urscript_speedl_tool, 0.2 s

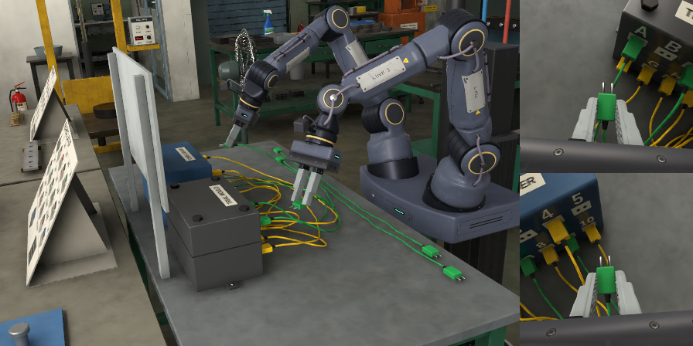R -117 465 1553, -50 87 2, 4 -1 100, 21. L 65 465 1088, -35 87 -35, -71 0 71, 21. Camera 1456, -2 35 94, 100 6 0

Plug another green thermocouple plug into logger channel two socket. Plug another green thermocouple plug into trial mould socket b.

speedl(in_tool([0.005, -0.211, -0.003, 0.39, 0.02, -0.59]), a=5) # right
rq_move(255) # right
speedl(in_tool([0.051, 0.090, 0.020, -0.32, -0.03, 0.59]), a=5) # left
rq_move(255) # left
